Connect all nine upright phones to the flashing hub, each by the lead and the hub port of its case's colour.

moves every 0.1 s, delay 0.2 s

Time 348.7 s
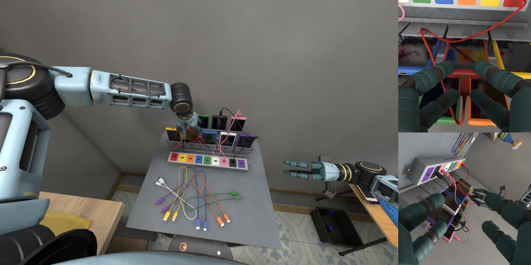C548 R588617311404521521471422445042t519471631i519529632m481529631r481471631e625570233 L490607354505594533401502511019t519517631i519482631m481486630r481514630e421531305

Lm500497501
Lm500497501r500502501
Lr500502501
R499499499
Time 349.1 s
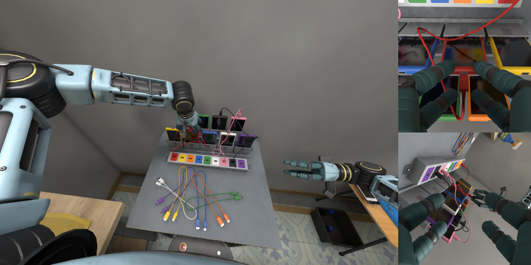C548 R588617311404521521471422445042t519471631i519529632m481529631r481471631e625570233 L490606354504594533401500512020t519518631i519482631m481483631r481517631e422530305

hold
L499501499
hold
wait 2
L499499500
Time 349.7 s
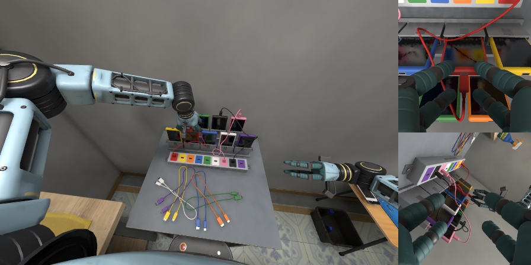C548 R588617311404521521471422445042t519471631i519529632m481529631r481471631e625570233 L490607354504594533401500512020t519518631i519482631m481482631r481518631e422531305

hold
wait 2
Lt500497500i500503500m500508500r500492500
Lm500519493r500480493
Lr500481493
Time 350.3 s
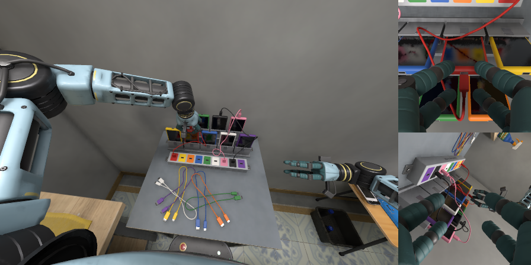C548 R588617311404521521471422445042t519471631i519529632m481529631r481471631e625570233 L490607354504594533401500512019t519518631i519482631m481483631r481517631e422531305

hold
Lm500518490r500483490
Lm500521487r500480488
Lm500521488
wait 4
L499498499
hold
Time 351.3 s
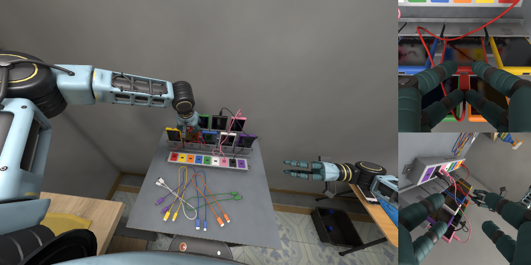C548 R588617311404521521471422445042t519471631i519529632m481529631r481471631e625570232 L490607354504594533401500512014t519515631i519485631m481492629r481508629e422531305

hold
hold
L498499497
L498500497
L498502497
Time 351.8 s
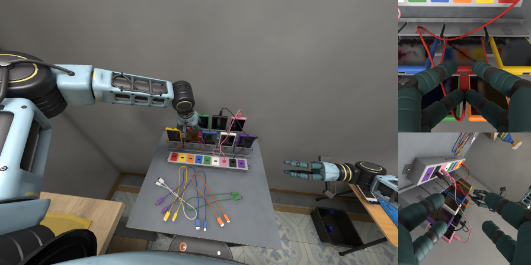C548 R588617311404521521471422445042t519471631i519529632m481529631r481471631e625570232 L490607354504594533401500512014t519515631i519485631m481492629r481508629e422531305

L499503499
L499505499
L499507499
L498508499
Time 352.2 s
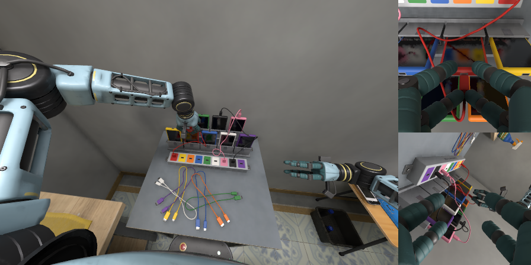C548 R588617311404521521471422445042t519471631i519529632m481529631r481471631e625570233 L490607354504594534401500512014t519515631i519485631m481492628r481508629e422531306

L498510500
L498511500
L498511500m500518490r500482490
hold
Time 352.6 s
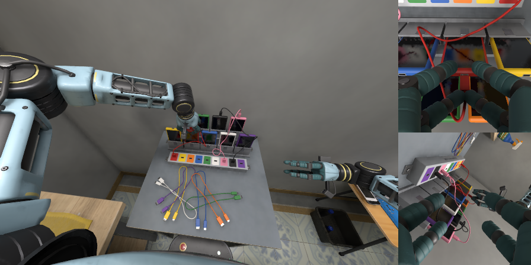C548 R588617311404521521471422445042t519471631i519529632m481529631r481471631e625571233 L490608355504594534401500512014t519515631i519485631m481494628r481507628e422532306

hold
hold
L498504499499500500500t500503500i500497500m500497501r500503501
L499500498500500500500m500484504r500515504
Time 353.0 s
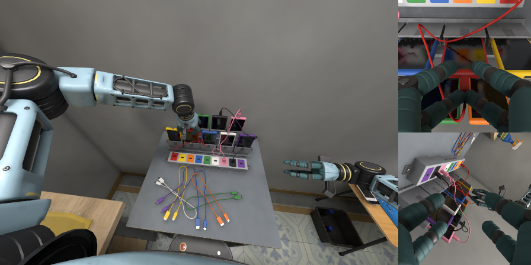C548 R588617311404521521471422445042t519471631i519529632m481529631r481471631e625571234 L490608355504594535401500512014t519515631i519485631m481494628r481507628e422532307

L499499499m500482504r500517504
Lm500483504r500516504
Lm500495501r500505501
L498497495m500502500r500498500
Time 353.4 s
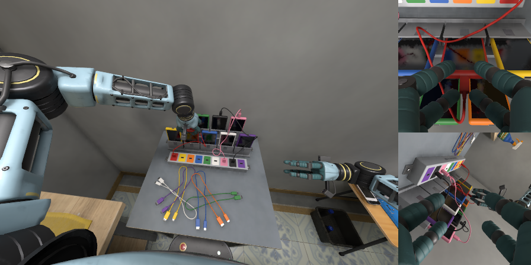C548 R588617311404521521471422445042t519471631i519529632m481529631r481471631e625570232 L490608354504594535401500512020t519518631i519482631m481481631r481519631e422531305

L497494484m500505499e496492496
L497490471498499499500r500496499
L501490454491496494500
L508493442481493488500
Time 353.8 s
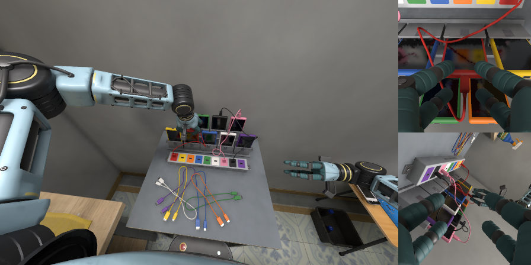C548 R588617311404521521471422445042t519471631i519529632m481529631r481471631e625570232 L490607351504594535401500512020t519518631i519482631m481480631r481520632e420529304

L515504436473491484500m500501500e484512497
L520515436467489482500e487520501
L523525438465489483500
L525531439464488485500
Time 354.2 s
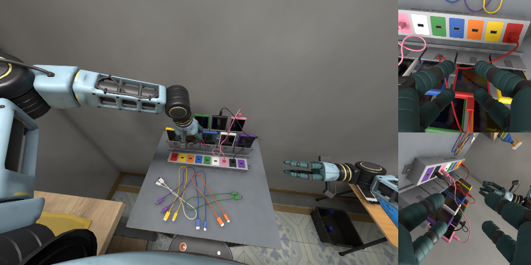C548 R588617311404521521471422445042t519471631i519529632m481529631r481471631e626570233 L494606333514598516401514503020t519518631i519482631m481481631r481519631e415531303

L525535440464489487500
L525537441464489488500
L525539442462490489500e508550508
L525540443461490491500e511554506
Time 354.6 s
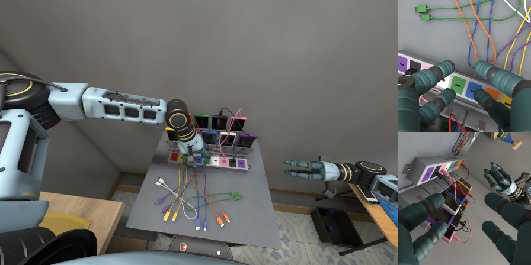C548 R588617311404521521471422445042t519471631i519529632m481529631r481471631e625570233 L502616312531593480406527481020t519518631i519482631m481481631r481519631e415544306

L524541445458491492500e516561503
L523541448457492494500
L520540452456493495500
L518537458457495497500
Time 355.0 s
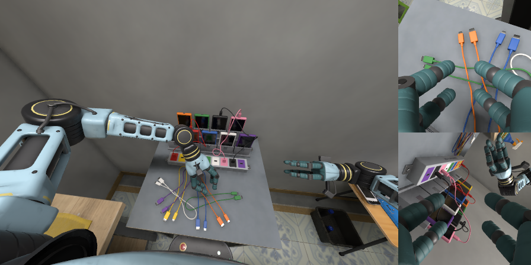C548 R588617311405521521471422445042t519471631i519529632m481529631r481471631e625570233 L511629293543572446411522459020t519518631i519482631m481481631r481519631e419562307

L513534468466497498500
L509529478477498498500e519548483
L504520487488499499500e511530487
hold
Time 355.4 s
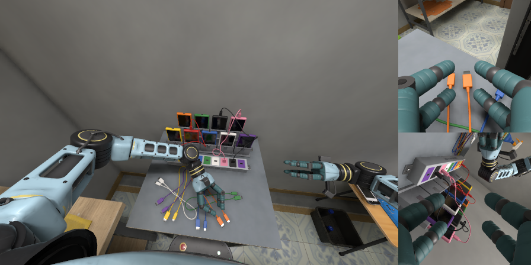C548 R588617311405521521471422445042t519471631i519529632m481529631r481471631e625570232 L517641279548540422414503449020t519518631i519482631m481481631r481519631e427583303

hold
hold
hold
hold
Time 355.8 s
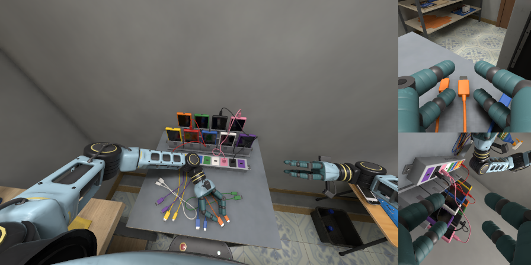C548 R588617311404521521471422445042t519471631i519529632m481529631r481471631e625570233 L518644277548534419414500448020t519518631i519482631m481481631r481519631e428587301

hold
L499500500
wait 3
L499500499
L498502498500498500500
L497503497500496500500
L497505497
L498505497
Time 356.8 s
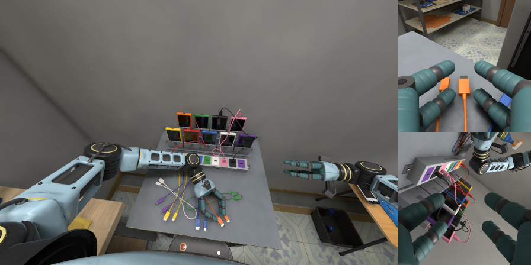C548 R588617311404521521471422445042t519471631i519529632m481529631r481471631e625570233 L518645277549534420415500448020t519518631i519482631m481481631r481519631e427587300

L500505497
L501504497
L503503496
L504501496
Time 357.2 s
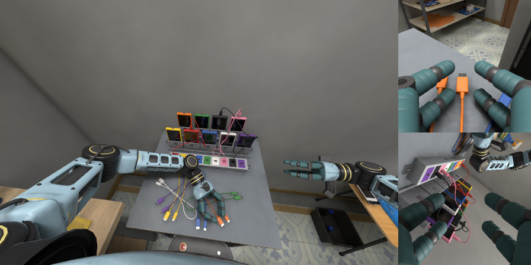C548 R588617311404521521471422445042t519471631i519529632m481529631r481471631e625570233 L518647276551534421416500445020t519518631i519482631m481481631r481519631e427588300

L504500495
L504500495
L502500495
L501501495
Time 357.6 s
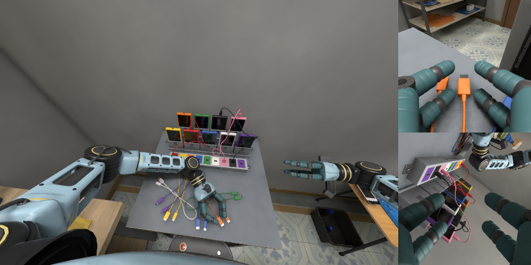C548 R588617311404521521471422445042t519471631i519529632m481529631r481471631e625570233 L519647275551534421416500445020t519518631i519482631m481481631r481519631e428589299

L500501497
L500502498
hold
L499500499
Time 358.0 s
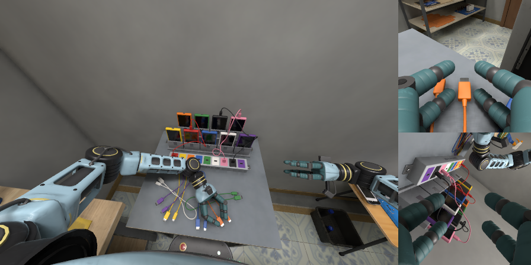C548 R588617311405521521471422445042t519471631i519529632m481529631r481471631e626570233 L520648274551534421416500446020t519518631i519482631m481482631r481519631e428589299

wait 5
Lt500497500i500503500m500507500r500492500
Lm500515498r500485498
hold
Lm499510498r499491498
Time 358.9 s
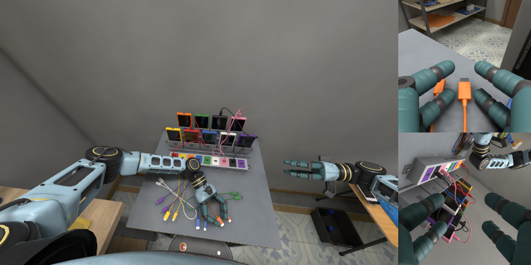C548 R588617311404521521471422445042t519471631i519529632m481529631r481471631e625570233 L520647274551534421416500445018t519517631i519483631m481483631r481516631e428589299

L499500498m498509498r499491497
Lm498509497r499490497
Lm497509497r499490497
Lm497509497
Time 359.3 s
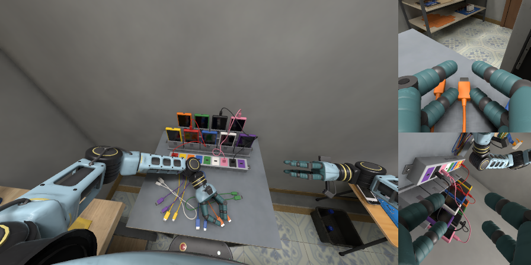C548 R588617311404521521471422445042t519471631i519529632m481529631r481471631e625570233 L520647274551534421416500445014t519515631i519484631m481486632r481513632e428589299

Lm497509497
Lm496509497
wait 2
L499487499501500500500
L498473500504500500500
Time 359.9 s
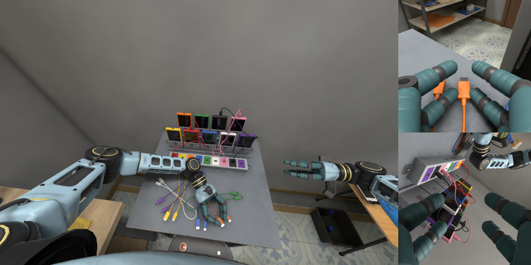C548 R588617311404521521471422445042t519471631i519529632m481529631r481471631e625570233 L520647274551534421416500445014t519515631i519485631m481486632r481513632e428589299

L496462504515501500500
L491460509527502501500e477451517
L486464517536503502500e478440518
L482470526539505503500e482437515
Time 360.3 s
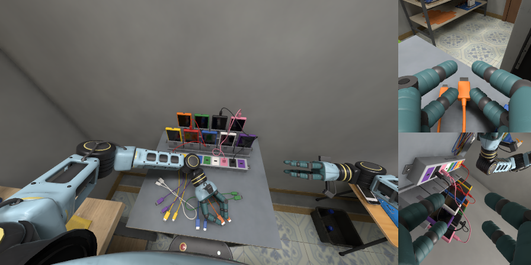C548 R588617311404521521471422445042t519471631i519529632m481529631r481471631e625570233 L519638275550546427416507447014t519515631i519485631m481486632r481513632e423581303

L478477534539507504500e486440510
L475482541539509506500
L473486546539510508500
L471489550539511510500
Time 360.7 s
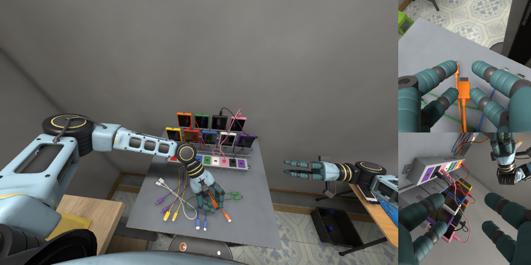C548 R588617311404521521471422445042t519471631i519529632m481529631r481471631e625570233 L512630287544576452412525460014t519515631i519485631m481486632r481513632e417560307

L470492553538512511500
L468496556538512513500e502463498
L468499557537513516500
L469503558536513518500
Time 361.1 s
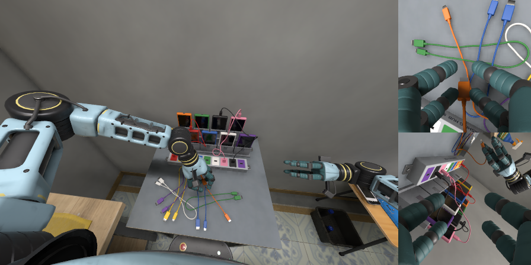C548 R588617311404521521471422445042t519471631i519529632m481529631r481471631e625570233 L502627305530594485405527484014t519515631i519485631m481486632r481513632e415546306

L470509557535513520500
L473515554532512520500
L480520543523509515500
L487523530513505509500
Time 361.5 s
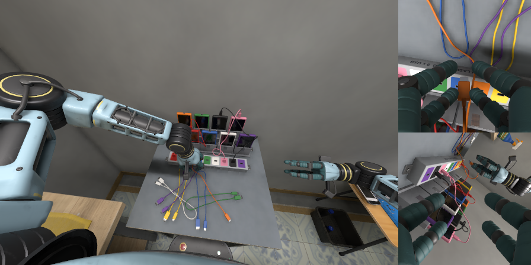C548 R588617311404521521471422445042t519471631i519529632m481529631r481471631e625570233 L492630325510597521401509507014t519515631i519485631m481486632r481513632e420539307

L493518516
L496511506
hold
hold
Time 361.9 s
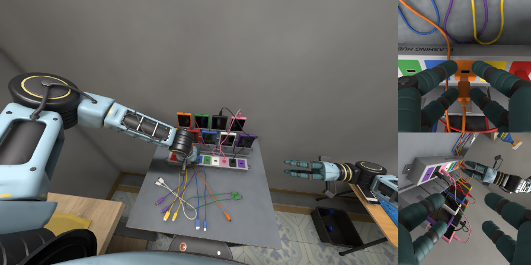C548 R588617311404521521471422445042t519471631i519529632m481529631r481471631e625570232 L489636333504595532401500512014t519515631i519485631m481486632r481513632e423541308

hold
hold
hold
hold
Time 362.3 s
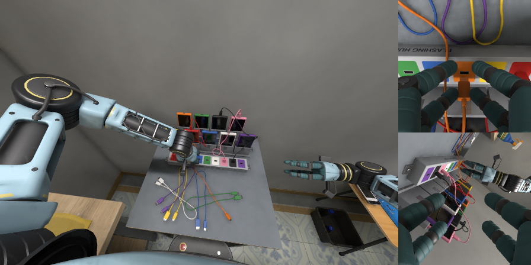C548 R588617311404521521471422445042t519471631i519529632m481529631r481471631e625570233 L489636333504595532401500511014t519515631i519485631m481486632r481513632e423542309

hold
Lm500508498r500493498
Lm500517492r500484492
hold
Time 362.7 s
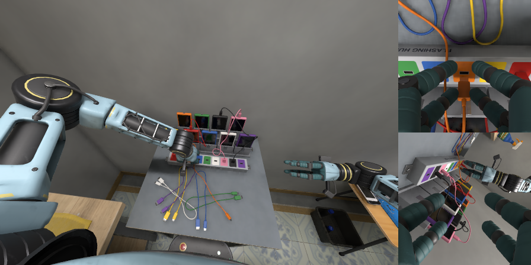C548 R588617311404521521471422445042t519471631i519529632m481529631r481471631e625570233 L489636333504595532401500511014t519515631i519485631m481485633r481513632e423542308

hold
hold
Lm500515493
hold
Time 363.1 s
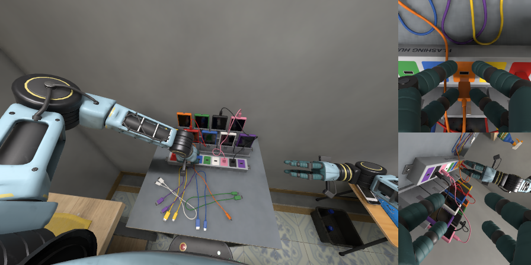C548 R588617311404521521471422445042t519471631i519529632m481529631r481471631e625570233 L489636333504595532401500511014t519515631i519485631m481486632r481513632e423542308

hold
hold
hold
hold
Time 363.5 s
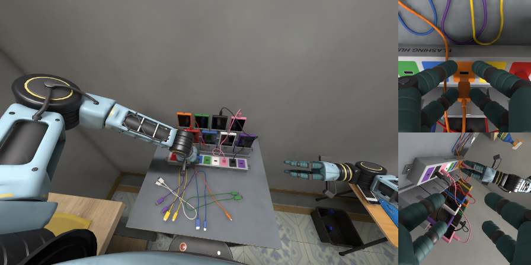C548 R588617311404521521471422445042t519471631i519529632m481529631r481471631e625570233 L489636333504595532401500511014t519515631i519485631m481486632r481513631e423542308

hold
hold
hold
hold
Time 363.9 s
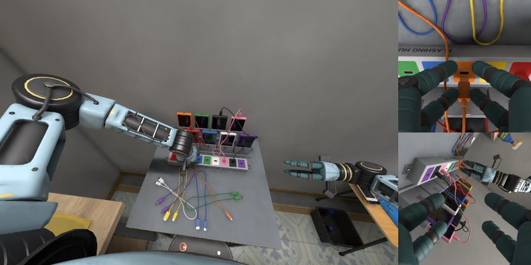C548 R588617311404521521471422445042t519471631i519529632m481529631r481471631e625570233 L489636333504595532401500511014t519515631i519485631m481486632r481513631e423542308

hold
hold
hold
hold
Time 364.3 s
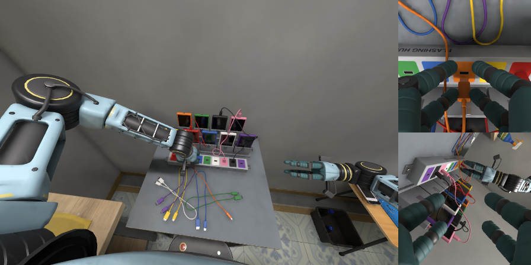C548 R588617311404521521471422445042t519471631i519529632m481529631r481471631e625570233 L489636333504595532401500511014t519515631i519485631m481486632r481513631e423542308

hold
hold
hold
hold
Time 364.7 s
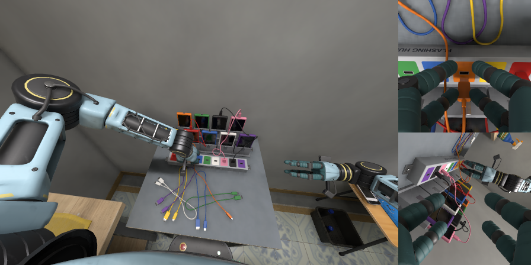C548 R588617311404521521471422445042t519471631i519529632m481529631r481471631e625570233 L489636333504595532401500511014t519515631i519485631m481486632r481513631e423542308

hold
L499501500
L499503500500501500500
L499505500
L499506500
L499506499
L499505499
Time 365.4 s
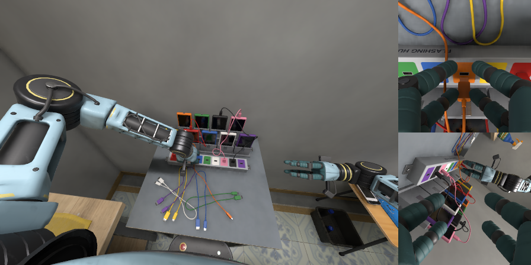C548 R588617311404521521471422445042t519471631i519529632m481529631r481471631e625570233 L489637333504595532401500512014t519515631i519485631m481486632r481513631e423542309

L500505499
L500504500
L500504500e499508501
L499505500e495511500
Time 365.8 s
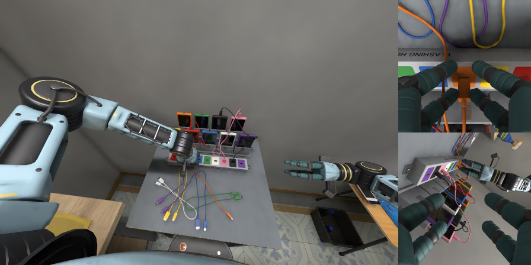C548 R588617311404521521471422445042t519471631i519529632m481529631r481471631e625570233 L489639333504595532401500512014t519515631i519485631m481486632r481513631e424544309

L499505500e496514500
L498506500e494513499
Le498509500
hold
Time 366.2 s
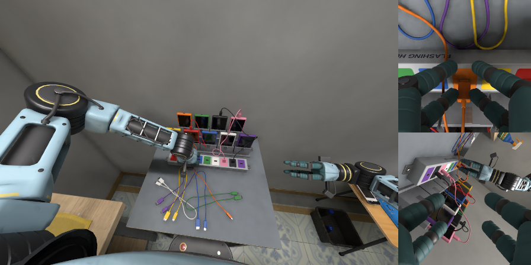C548 R588617311404521521471422445042t519471631i519529632m481529631r481471631e626570233 L489640333504595532401500512014t519515631i519485631m481486631r481513631e423547309

hold
hold
hold
L499501499500500500500m500513495r500488495
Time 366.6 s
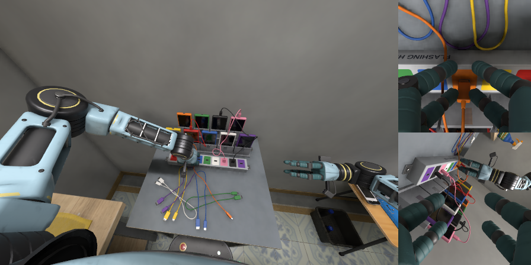C548 R588617311404521521471422445042t519471631i519529632m481529631r481471631e625571233 L489641334504595532401500512014t519515631i519485631m481486631r481512631e422548309

L499499499m500505498r500495498
Lt500501500i500499500m500499500r500501500
L499498499t500503500i500497500m500497500r500503500
L499496500
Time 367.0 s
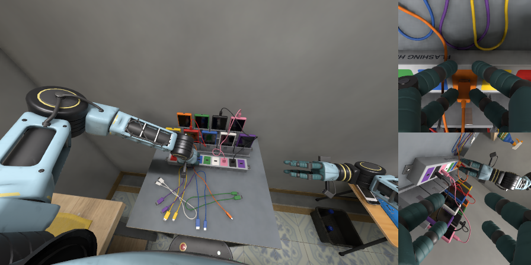C548 R588617311404521521471422445042t519471631i519529632m481529631r481471631e625571233 L489641333504594532401500512014t519515631i519485631m481485631r481513631e422548309

L499493501501499500500
L499491501m500498500r500502500
L499491501r500502500
Lr500502500
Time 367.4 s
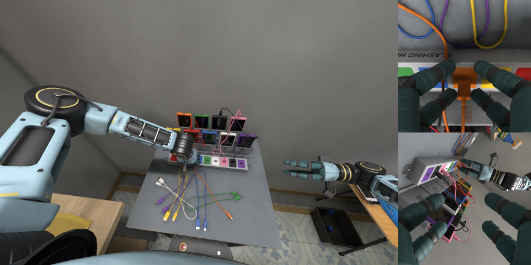C548 R588617311404521521471422445042t519471631i519529632m481529631r481471631e625570233 L489639333504594533401500512020t519518631i519482631m481483631r481516631e422547309

hold
Lr500501500
hold
hold
